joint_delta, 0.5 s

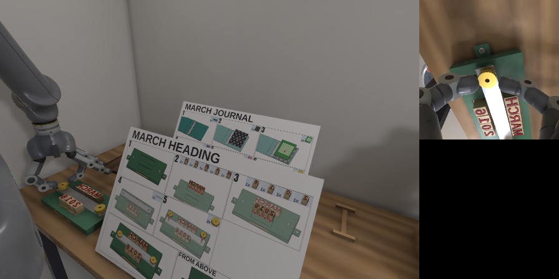R joints -83 47 -24 116 35 30 25, 277 420 844, 0 0 -100, 100 -9 0, 25, tips 0 -26 158, 30 124 158, 0 23 160, -30 124 158. Torso joints 839. Base. Camera 159 -292 1265, 67 62 -42, 69 -73 2

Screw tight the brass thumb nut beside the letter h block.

R603476624496301456118501t500500500i500501499m500500500r500502498 B500500500
